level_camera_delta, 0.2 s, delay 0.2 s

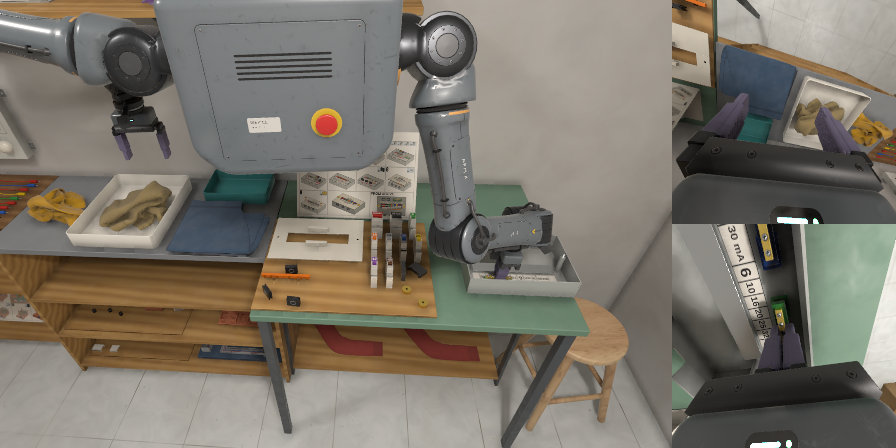R 447 881 804, -1 100 0, -8 0 -100, 7. L -522 549 966, 0 100 0, -100 0 -2, 94. Base. Camera 926, -2 64 77, 100 3 0

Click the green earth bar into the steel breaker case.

R500521500500500499493 L500500500
